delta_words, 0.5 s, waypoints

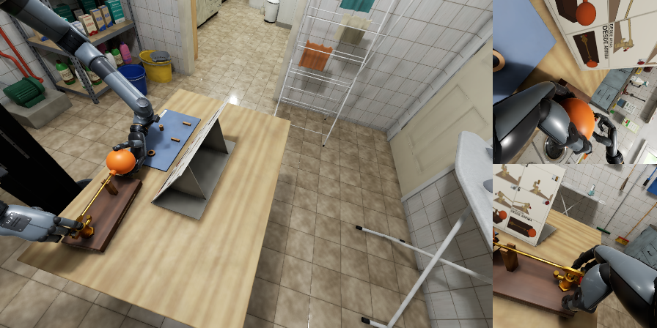R -427 620 221, 7 96 25, 95 1 -30, 32, tips 17 13 124, 26 79 125, 6 44 75, -13 40 67. L -356 618 458, -29 -33 -90, -27 -87 41, 83, tips 17 1 124, 28 -96 125, 6 -100 124, -17 -95 121. Base. Camera 1510, 10 78 62, 99 -13 0

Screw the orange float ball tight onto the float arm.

R right 0 tipaway 1 open 1t499500500i500500500m500501499r500501499 L left 8 up 6 away 2 tipnear 11 tipright 62 close 15t500491501i500505501m500505500r500501500 B500500500
